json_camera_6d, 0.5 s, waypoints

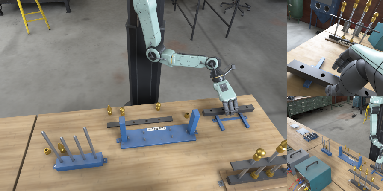R 477 64 1093, 33 72 61, 9 62 -78, 50, tips 20 21 148, 27 90 150, 5 91 149, -16 92 145. Camera 881, 1 -70 -72
{"arm": {"position": [0.477, 0.064, 1.093], "rotation": [0.939, -0.316, -0.138, 0.093, 0.616, -0.782], "gripper": 0.050, "thumb": [0.020, 0.021, 0.148], "index": [0.027, 0.090, 0.150], "middle": [0.005, 0.091, 0.149], "ring": [-0.016, 0.092, 0.145]}}

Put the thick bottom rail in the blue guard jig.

{"arm": {"position": [0.477, 0.076, 1.106], "rotation": [0.939, -0.316, -0.139, 0.092, 0.616, -0.782], "gripper": 0.041, "thumb": [0.020, 0.027, 0.148], "index": [0.027, 0.085, 0.149], "middle": [0.005, 0.087, 0.150], "ring": [-0.016, 0.087, 0.145]}}
